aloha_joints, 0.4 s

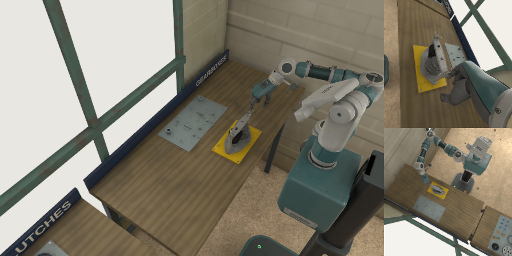R joints 75 102 -76 114 117 -60 -45, 385 -371 144, 1 0 -100, 65 76 0, 27, tips 14 18 124, 14 76 125, 6 43 74, -10 40 66, -21 39 59. Torso joints 649. Base. Camera 64 644 1091, 39 -56 -73, -82 -57 0
[1.317, 1.788, -1.325, 1.988, 2.050, -1.049, -0.784, 0.28, 0.014, 0.018, 0.124, 0.014, 0.076, 0.125, 0.006, 0.043, 0.074, -0.010, 0.040, 0.066, -0.021, 0.039, 0.059, 0.649, 0.000, 0.000, 0.000]

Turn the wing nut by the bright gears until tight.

[1.310, 1.805, -1.319, 2.057, 2.031, -1.027, -0.734, 0.26, 0.015, 0.018, 0.124, 0.015, 0.071, 0.125, 0.006, 0.044, 0.074, -0.010, 0.040, 0.066, -0.021, 0.039, 0.059, 0.649, 0.000, 0.000, 0.000]
